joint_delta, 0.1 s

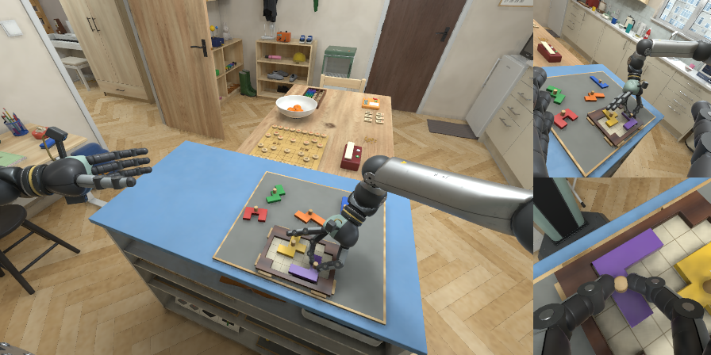R joints 88 17 -110 68 -69 50 88, 483 -22 911, -55 43 -72, 58 81 4, 7, tips 0 -15 144, 23 103 128, 0 10 146, -23 103 128. L joints 8 122 -62 115 65 48 -148, 422 383 1195, 53 -85 -7, -78 -51 35, 126, tips 0 76 145, 23 -74 147, 0 -74 147, -23 -74 147. Torso joints 756. Camera 136 25 1491, 73 20 -65, 26 -96 0

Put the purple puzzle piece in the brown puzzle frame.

R495501500500503496499493t500518491i500500500m500471483r500500500
